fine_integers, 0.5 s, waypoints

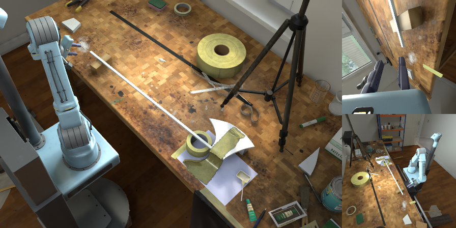R 318 398 987, 80 -2 -60, -60 2 -80, 35. Base. Camera -213 -836 2299, 40 42 -82, 75 -66 3
31798,39841,98723,-16437,16939,-8451,3460,0,0,0

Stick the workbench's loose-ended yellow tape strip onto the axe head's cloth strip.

23291,55481,90592,-14327,14997,-10464,3459,2,0,2
